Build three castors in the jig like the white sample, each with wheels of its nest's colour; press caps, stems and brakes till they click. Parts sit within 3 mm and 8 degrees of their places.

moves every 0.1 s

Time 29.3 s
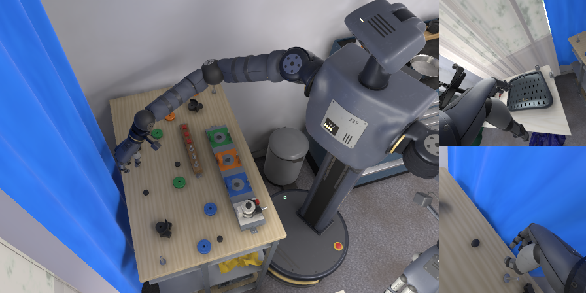C555 R415776419500600500419500441011t515528624i515565625m506544575r490540566l479539560e493718486 L598698294500600500576500565096t515512623i521394624m504394625r487393622l472396602e692680310

hold
hold
hold
R500495508500496500500
R499491517500493500500
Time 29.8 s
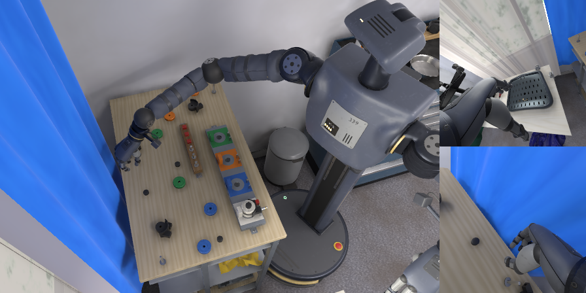C555 R414775422500600500422500438011t515528624i515565625m506544575r490540566l479539560e494717487 L598698294500600500576500565096t515512623i521394624m504394625r487393622l472396602e692680310

R498493530500490500500
R499500538500489499500
R499505534500491499500
R499507522500495500500
R499505509500498500500
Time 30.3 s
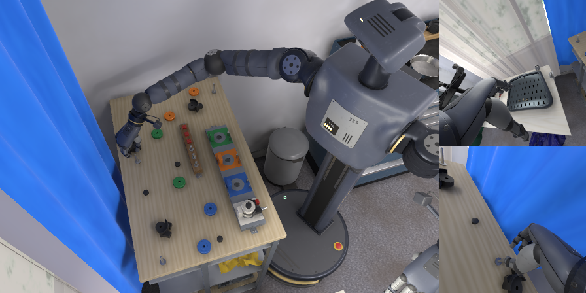C555 R414775436500600500431500428011t515528624i515565625m506544575r490540566l479539560e496714495 L598698294500600500576500565096t515512623i521394624m504394625r487393622l472396602e692680310

hold
hold
hold
hold
Re502505500
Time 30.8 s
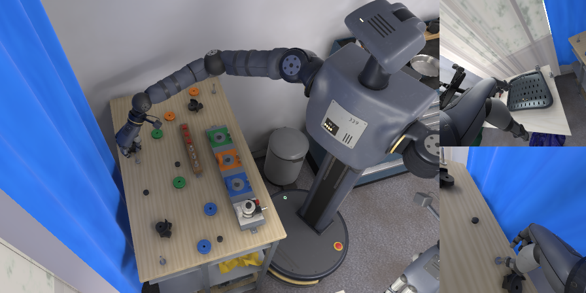C555 R414776437500600500431500427011t515528624i515565625m506544575r490540566l479539560e496714495 L598698294500600500576500565096t515512623i521394624m504394625r487393622l472396602e692680310

Re505512498
Re505516495
Re505516494
Re505515494
Re506517492
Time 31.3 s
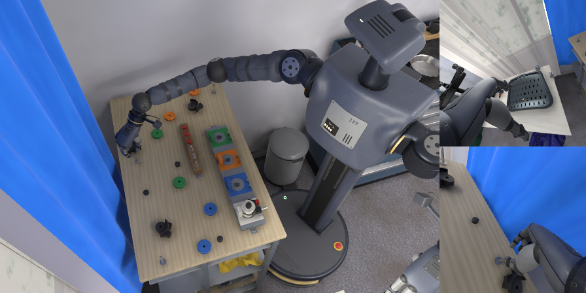C555 R414776436501600500431500428011t515528624i515565625m506544575r490540566l479539560e498721492 L598698294500600500576500565096t515512623i521394624m504394625r487393622l472396602e692680310

hold
hold
hold
hold
R500504506
R500509510
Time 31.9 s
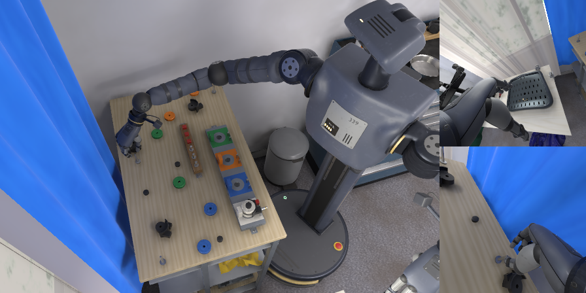C555 R414776437500600500431500428011t515528624i515565625m506544575r490540566l479539560e499724491 L598698294500600500576500565096t515512623i521394624m504394625r487393622l472396602e692680310

R500514509
R500516504
R501515501
R501513500
R500508500
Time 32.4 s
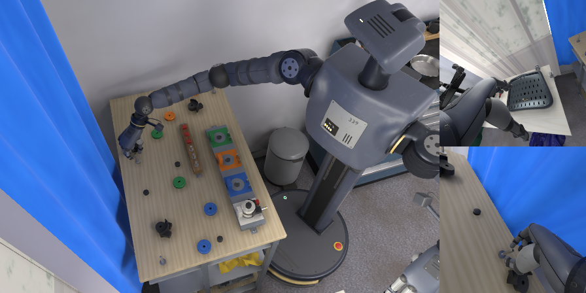C555 R414785440501600500431500427011t515528624i515565625m506544575r490540566l479539560e501726490 L598698294500600500576500565096t515512623i521394624m504394625r487393622l472396602e692680310

hold
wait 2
Rt500505500i500496500
hold
Rt500505500
Rt500504500i500496500
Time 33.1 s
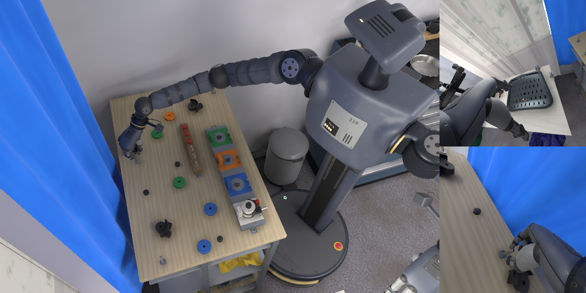C555 R414785440500600500431500427005t515533624i515562625m506544574r490540566l479539560e501727490 L598698294500600500576500565096t515512623i521394624m504394625r487393622l472396602e692680310

Rt500504500i500496500
Rt500504500i500496500
Rt500504500i501496500
Rt500504500i501496500
Rt500501499i500498499
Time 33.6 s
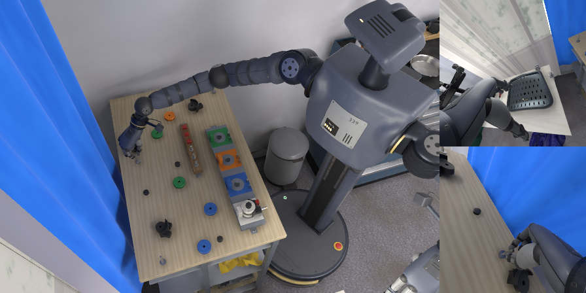C555 R414785440500600500431500428000t515537625i516558626m506544574r490540566l479539560e501727490 L598698294500600500576500565096t515512623i521394624m504394625r487393622l472396602e692680310

Rt501505498i501494498m500500498r500500498l500500498
R503495501500499500500t501507497i501493497m500500497r500500497
R506485502500498500500m500500497l501500497
R514480505500495500500m500500497r500500497
R526481508501491500500m500500497r500500497l501501497
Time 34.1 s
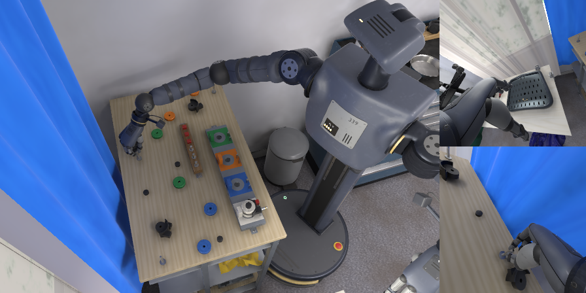C555 R416781440500600500433500426000t515538624i516556625m506544572r490540564l479539557e502724495 L598698294500600500576500565096t515512623i521394624m504394625r487393622l472396602e692680310

R534484510501488499500m500500497r500500497e514488531
R537488510501484499500m500500497r500500497l500500498
R540491511502482499500m500500497r500501497l500500498
R545491513502482498500
R550490514502483498500m500500497l500501499e521478531
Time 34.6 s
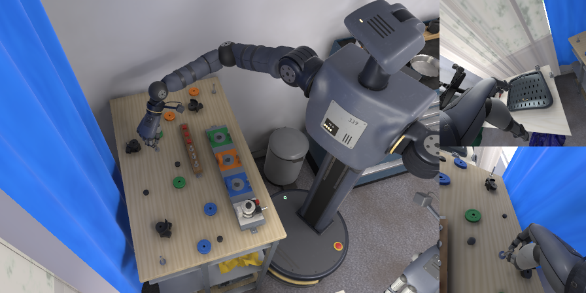C555 R437773447501600504457504410000t515538624i516556625m506544567r490541559l479540553e510715511 L598698294500600500576500565096t515512623i521394624m504394625r487393622l472396602e692680310

R552490514501483498500e528494526
R552490515501483498500r499501499l500501499e532506521
R552490516502483499500e534510518
R551490516503483499500e534509516
R551491516502483499500e534508514
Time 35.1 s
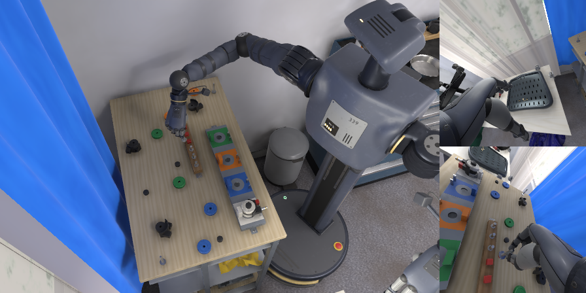C555 R465768454500600507487507401000t515538624i516557625m506544565r490542558l478541552e527716523 L598698294500600500576500565096t515512623i521394624m504394625r487393622l472396602e692680310

R550491515502483499500
R549492515502482499500
R544496514503482500500
R537500512503482500500
R532509510502485499500e522507502
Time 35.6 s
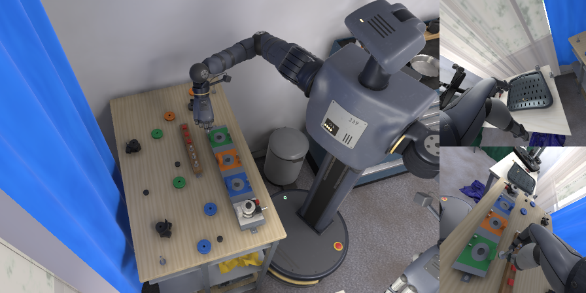C555 R489765461496599511519512403000t515538624i516557625m506544565r490542558l478541552e543718528 L599698294500600500576500565096t515512623i521394624m504394625r487393622l472396602e692680310

R531521509501491499500e530517498
R525527507e529516497
R514524504500499499500
R505516502
R501508500
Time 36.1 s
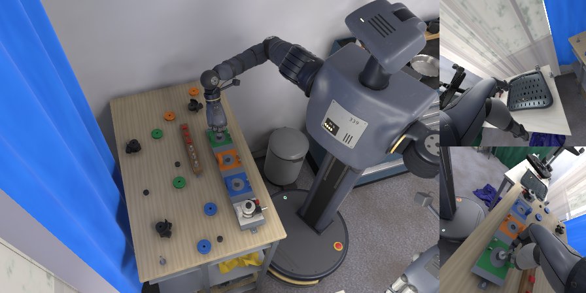C555 R499776464497599512528512405000t515538624i516557625m506544565r490542558l478541552e554724527 L599698294500600500576500565096t515512623i521394624m504394625r487393622l472396602e692680310

hold
hold
R500500500
hold
hold
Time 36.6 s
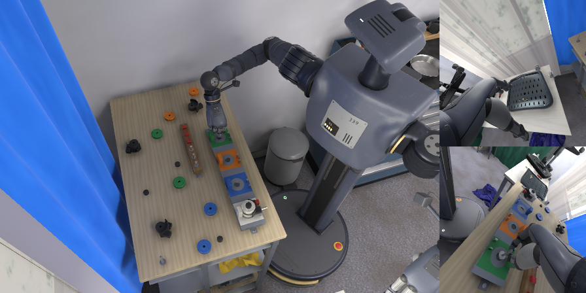C555 R499776464497599512528512405000t515538624i516557625m506544565r490542558l478541552e554724527 L599698294500600500576500565096t515512623i521394624m504394625r487393622l472396602e692680310

hold
R499503501502500501500
R498507501504500501500
R499508501504500501500
R499507500
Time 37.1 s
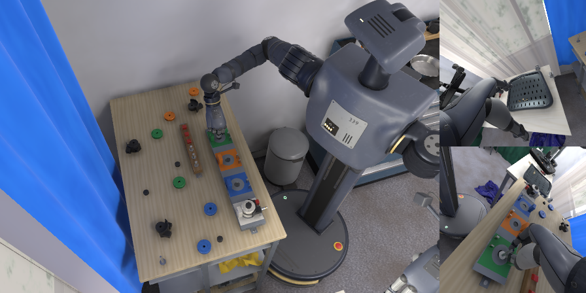C555 R499779465495599516527517405000t515538624i516557625m506544565r490542558l478541552e552724527 L598698294500600500576500565096t515512623i521394624m504394625r487393622l472396602e692680310

R501505499
R501504498
R500502498498500500500
R500501500496500499500
R499501504493500498500
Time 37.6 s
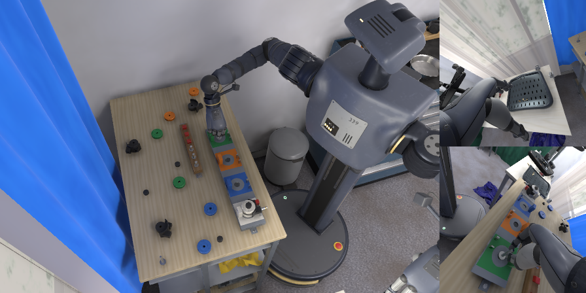C555 R499781464496599513527514405000t515538624i516557625m506544565r490542558l478541552e553725527 L598698294500600500576500565096t515512623i521394624m504394625r487393622l472396602e692680310

R498502506491500497500
R498501506491500497500
R499501505492500498500
R499500503495500499500
hold
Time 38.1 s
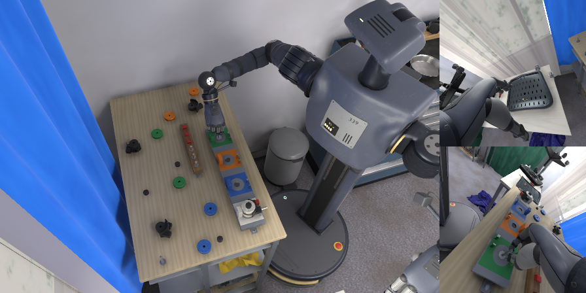C555 R498781466500600499528499404000t515538624i516557625m506544565r490542558l478541552e557727526 L598698294500600500576500565096t515512623i521394624m504394625r487393622l472396602e692680310

hold
hold
Rt500503499i500497499
Rt500499500i500499500
Rt500498500i500502500
Rt500498500i500503500
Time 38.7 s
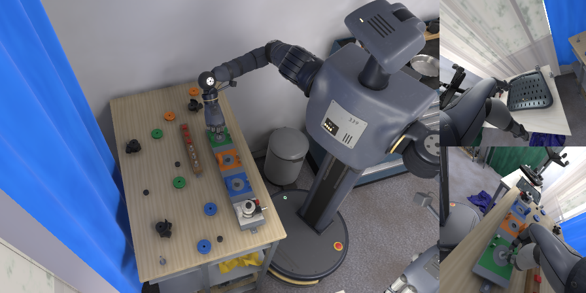C555 R498781466500600499528499404000t515536624i516557625m506544565r490542558l478541552e556727526 L598698294500600500576500565096t515512623i521394624m504394625r487393622l472396602e692680310

Rt500497500i499504500
Rt500494500i499506500m500500502r500500502l500500502
Rm500501504r500498503l500500503
Rt500496500i500504500m500500504r500499506l500499503
Rt500498500m500500504l500500503
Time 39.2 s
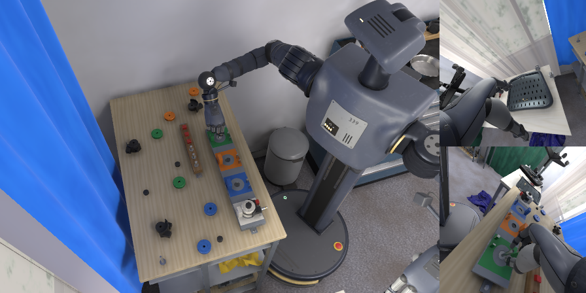C555 R498781466500600499528499404009t515530624i515564625m506545568r490540561l478541555e556727526 L598698294500600500576500565096t515512623i521394624m504394625r487393622l472396602e692680310

Rr500500504l500500502
R500495500m500500502
R500484501500500501500m500500502r500500502l500500501
R500475509499501504500m500500502
R499471522498502507500t500499500m500500502l501500501e525506498
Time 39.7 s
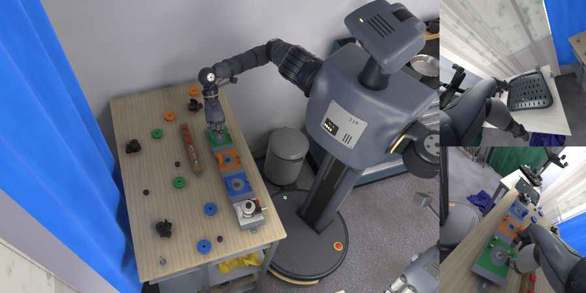C555 R498775468497600499527499404010t515529624i516565625m506544572r490540566l478541557e558726527 L598698294500600500576500565096t515512623i521394624m504394625r487393622l472396602e692680310

R500476533497503511500m500500502e535511493
R500486540497504514500l501499501e540517487
R500495546497504515500e539517484
R499502549497503515500m500500501
R498505551498503512500l500499501
